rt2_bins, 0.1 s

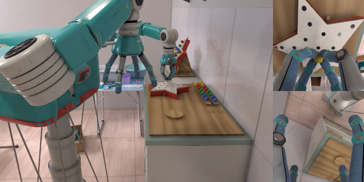R 394 -145 247, 0 0 -100, 1 100 0, 126, tips 0 -73 123, 72 0 123, 0 72 123, -72 0 123. L 399 405 90, 0 0 -100, -45 -89 0, 12, tips 0 12 122, 12 0 122, 0 -13 122, -13 0 122. Base. Camera 603 -685 436, -31 88 -36, 95 32 -2

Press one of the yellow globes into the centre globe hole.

0 128 128 128 128 128 128 0 128 128 128 128 128 128 128 128 128 128 128 128 128 128 123 128 128 128 255 128 128 128 128 128 128 128 128 128 128 128 128 128 128 128
